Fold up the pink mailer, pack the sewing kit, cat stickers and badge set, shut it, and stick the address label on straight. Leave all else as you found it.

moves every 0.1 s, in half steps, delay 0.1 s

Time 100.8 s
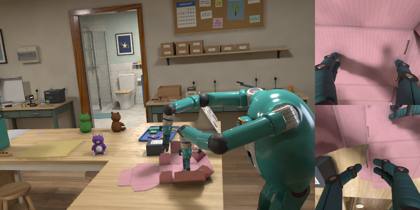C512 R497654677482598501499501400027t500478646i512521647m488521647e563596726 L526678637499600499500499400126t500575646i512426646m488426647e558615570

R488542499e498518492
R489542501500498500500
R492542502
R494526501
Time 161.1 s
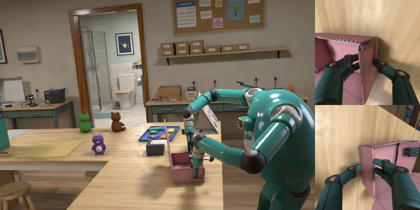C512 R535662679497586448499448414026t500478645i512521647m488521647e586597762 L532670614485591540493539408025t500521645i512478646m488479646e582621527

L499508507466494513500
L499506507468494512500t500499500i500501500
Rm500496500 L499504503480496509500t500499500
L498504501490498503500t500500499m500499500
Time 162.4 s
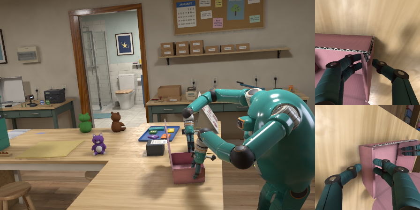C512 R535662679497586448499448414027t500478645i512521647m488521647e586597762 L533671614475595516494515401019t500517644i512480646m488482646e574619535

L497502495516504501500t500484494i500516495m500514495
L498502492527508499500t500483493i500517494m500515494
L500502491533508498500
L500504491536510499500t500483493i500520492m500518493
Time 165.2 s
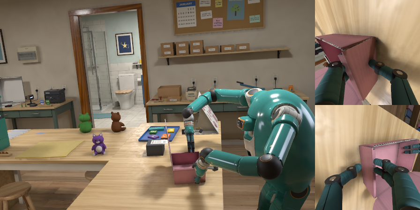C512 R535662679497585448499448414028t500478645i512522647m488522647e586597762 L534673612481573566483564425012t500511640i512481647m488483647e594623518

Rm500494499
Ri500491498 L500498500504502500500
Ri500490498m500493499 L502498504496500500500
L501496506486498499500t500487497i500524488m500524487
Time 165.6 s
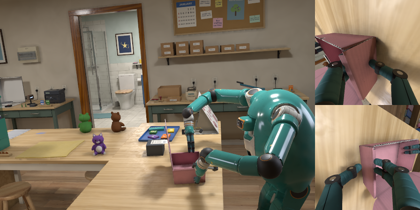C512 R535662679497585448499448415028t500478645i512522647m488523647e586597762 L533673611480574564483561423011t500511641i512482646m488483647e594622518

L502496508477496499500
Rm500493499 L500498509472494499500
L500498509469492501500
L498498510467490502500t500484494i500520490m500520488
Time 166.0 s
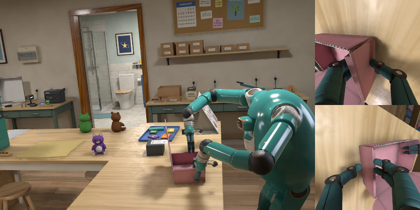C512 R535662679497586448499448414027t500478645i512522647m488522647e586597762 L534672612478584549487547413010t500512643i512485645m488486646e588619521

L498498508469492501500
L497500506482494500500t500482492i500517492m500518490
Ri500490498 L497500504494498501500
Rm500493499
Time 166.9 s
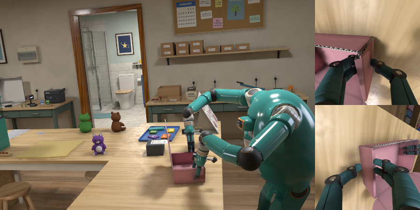C512 R536661679498586449498449414025t500479645i512521646m488521647e586596763 L533672613475593528492527404009t500513644i512487644m488488644e579618529

R488452447482504509500t500504499i500498499m500497499
R480474424474506511500t500497502i500502501m500502501 Lt500479490i500518492m500519490
R473488410471508513500t500502500i500498500m500498500
R471494407467510515500t500497501i500503501m500503501e474532473
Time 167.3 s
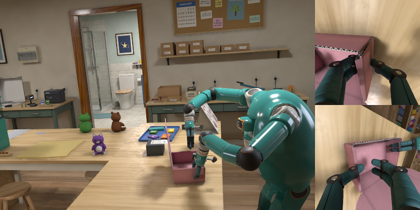C512 R534652671493581442499442419016t500484643i512517645m488517645e585595761 L533671613475593528492527404009t500513644i512487644m488488644e579618529

R472492404465510516500t500498501i500501501m500501501
R473494406465508516500 L500502500
R471496407467508515500
R471496407472508515500
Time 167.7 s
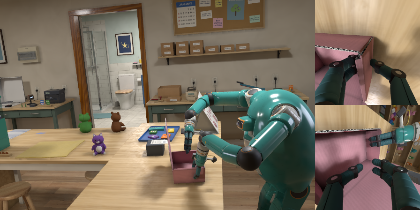C512 R527649648480561423503422437021t500481645i512519646m488519647e579603754 L533672613475593528492527404008t500513644i512487644m488488644e579618529

R470496405475508513500e465530442
R471500407481506510500e463524434
R471500407486504507500
R470508409488504504500 Li500517493
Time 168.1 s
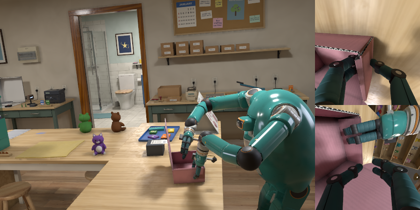C512 R521647627471544415508412452022t500480646i512519647m488519647e571610742 L533671613475593528492527404008t500513644i512487644m488488644e579617529

R471508416489504506500
R482524444
R491536480
R497536499
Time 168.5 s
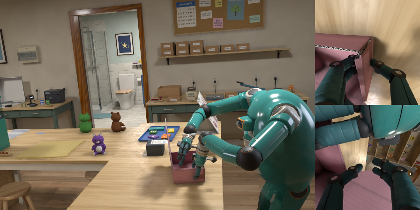C512 R516648611468537413510410458022t500480646i512519647m488519647e566617727 L533672613475593528492527404008t500513644i512487644m488488644e579618529

R499526503
R499520503
R499524503
R500528504t500495501
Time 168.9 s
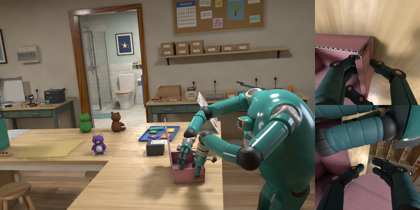C512 R515654610468536413510410459018t500484644i512519647m488519647e567619726 L533672613475593528492527404007t500513644i512488644m488489644e579618529

R500530504t500492502
R500534504501500497500t500488504
R502538504t500484505e504520498 L501500502500500500500
Rt500480506e504522500 L499500503496500500500t500478490i500515494m500518491
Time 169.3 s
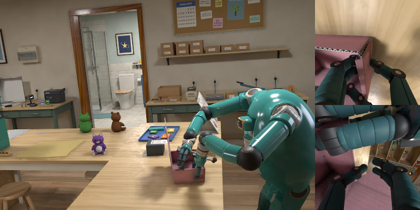C512 R515656610468536412511409459010t500492641i512519647m488519647e567619726 L533672613475593528492527404004t500512644i512490644m488491644e579618529

R503532505t500476507 L500500504491500500500
Rt500472507 L500502504487500500500
Rt500469508 L500504504487500500500
Rt500466508 L500506504486500499500
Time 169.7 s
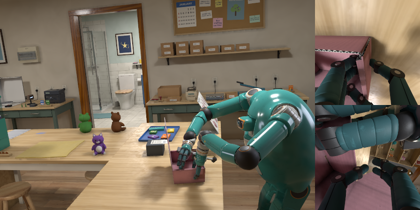C512 R515657611468535412511409459008t500494641i512519647m488519647e567620726 L533672613475594522492521402003t500511644i512490644m488491644e577617531

Rt500464507 L500506504486500499500
Rt500463507 L500508504487502500500
Rt500461506 L500510504487502500500
R501538502t500460506 L499510503486500499500t500478488
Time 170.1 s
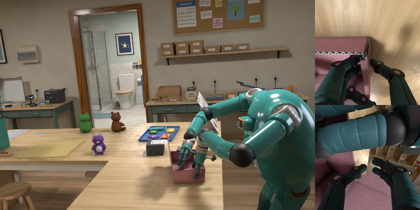C512 R515656611467535412511409459012t500490642i512519647m488519647e567620726 L533672613475596512492511401003t500511644i512490644m488492644e573617536

Rt500461505 L500510504487500498500
Rt500461505 L499510503493500499500
L499510503
Rt500461504
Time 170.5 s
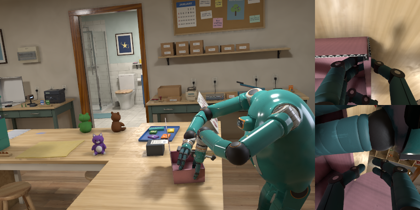C512 R515655611468535412511409459016t500486644i512519647m488519647e567620726 L533672613475597504493502400003t500511644i512490644m488492644e570616540

hold
hold
Rt500462504
Rt500462504
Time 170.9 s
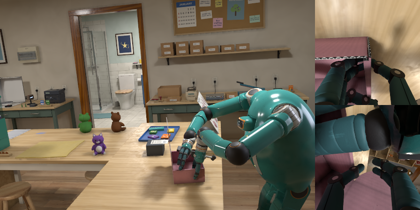C512 R515655611468536412511409459018t500484644i512519647m488519647e567620726 L533672613474597504493502400003t500511644i512490644m488492644e570616540

Rt500461504
hold
Rt500462503
hold
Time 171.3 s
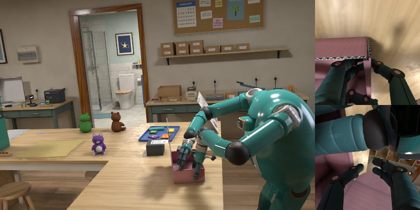C512 R515655611468536412511409459019t500483645i512519647m488519647e567620726 L533673613474597504493502400003t500511644i512489644m488491644e570616540

hold
Rt500462502 Lt500480490i500514494m500515492
Rt500460502i500502500m500502500 Lt500491496i500506498m500507497
Lt500501500i500499500m500499500
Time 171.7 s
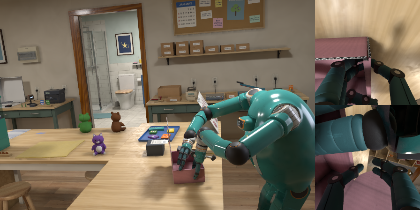C512 R515655611468536412511409459020t500482645i512519647m488519647e567620726 L533673613474597504493502400003t500511644i512489644m488491644e570616540

Rt500461501 Lt500502500i500499500m500498500
Lt500502500i500497500m500497500
Rt500462501 Lt500503500i500496500m500496500
Lt500506500i500494501m500493501
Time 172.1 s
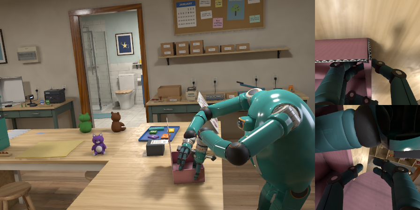C512 R515655611468536412511409459023t500481645i512521647m488521647e567620727 L534673614475597504492502400009t500514644i512488645m488489644e570617540

Lt500508501i500494502m500493502
Lt500506501i500495502m500493502
Lt500503501
L495502498i500498500
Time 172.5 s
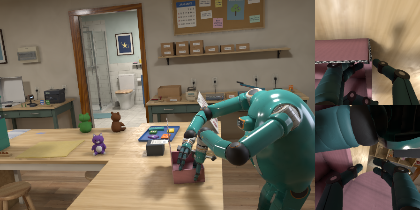C512 R515655610468536412511409459024t500480645i512521647m488521647e567620726 L534673614475597504492502400023t500521645i512481646m488482646e570617540

L496484497505498493500m500498500
Rt500464502 L498458496513494482500i500499500
L497446495519492476500
L497448495524492476500
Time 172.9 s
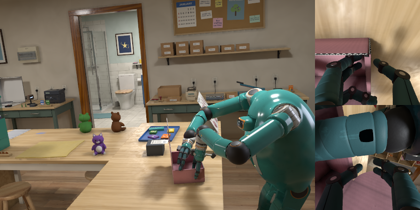C512 R515655610468536412511409459024t500480645i512521647m488521647e567620726 L534670614478597506494505400026t500522645i512480646m488479646e570615539

L497464495526496482500e518484470
L495482491529500487500
L494494489533500489500
L494498489534502491500
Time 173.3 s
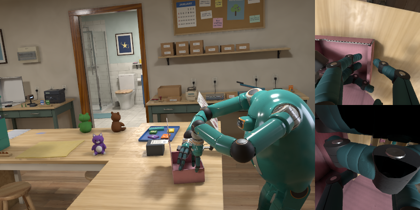C512 R515655610468536412511409459024t500480645i512521647m488521647e567620726 L535660613493596526500526404026t500522645i512479647m488479646e574612532

L493498486530502493500
L492500481526500493500
L494510480515500494500
L496522484
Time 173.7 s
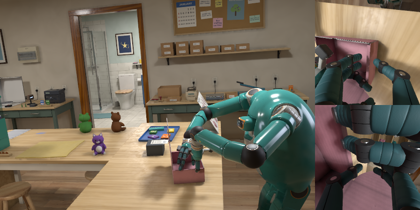C512 R515655610468536412511409459024t500480645i512521647m488521647e567620726 L535659611497589545501545411026t500522645i512479647m488479646e582615525

L494528489
L494526494500500500500
R501532502 L495524496
R502510499 L495528496
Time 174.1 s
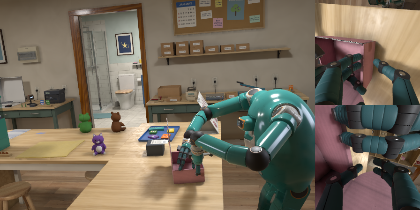C512 R515655611467536412511409459024t500480645i512521647m488521647e567620726 L535662609499587550501550413027t500522645i512478647m488478646e584617523

R504490498501498497500 L496532493
R505476502t500473500 L498536492i500505500m500505500
R509476525512498496500t500482499 L498530492i500509499m500509499
R515482551527498495500t500492499 Li500506499m500509499
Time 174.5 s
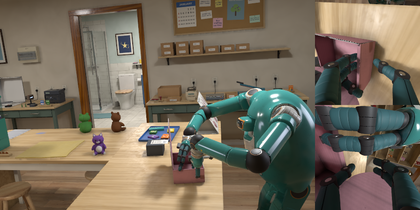C512 R515650610469537412510410458046t500458648i512521647m488521647e566618727 L535667608499587550501550413031t500522645i512475647m488473647e585619523

R522492567536500495500t500502500 Li500501500m500508499
R523500574537500494500t500516500 Lm500504499
R521504575539500493500t500524499 Li500499500m500500499
R520504576539500493500t500521498 Lm500498500
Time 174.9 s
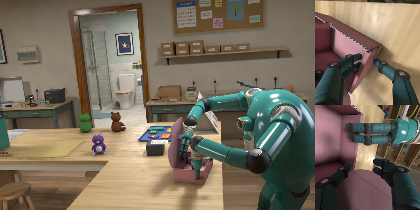C512 R519647621470554421508419442052t500452647i512521647m488521647e567605736 L534667608499587549501549413025t500522645i512480647m488481647e585619523

R521502575539500493500t500514498e509438522
R521504575538498491500e508442516
R519502574538498491500e509448513
R520506573539500493500
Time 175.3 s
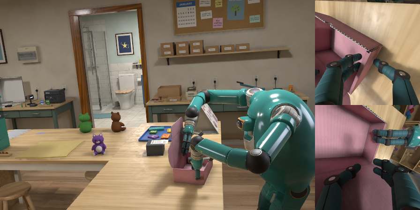C512 R523647640473577443505441419027t500477645i512521647m488521647e569592741 L534668608499587549501549413026t500522645i512479647m488480646e585619523

R520504573539500493500
R520504573539500493500
R518502572539500493500
R519504574539500493500
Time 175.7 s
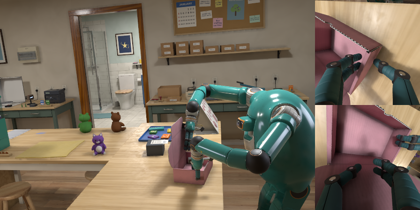C512 R528648657477591467502467406027t500477645i512521647m488521647e571583743 L534668608499587549501549413026t500522645i512479647m488480646e585619523

R520504573539500493500
R520504571539500493500e503470494
R513502550527500495500e501476493
R505502522512500498500e500490496
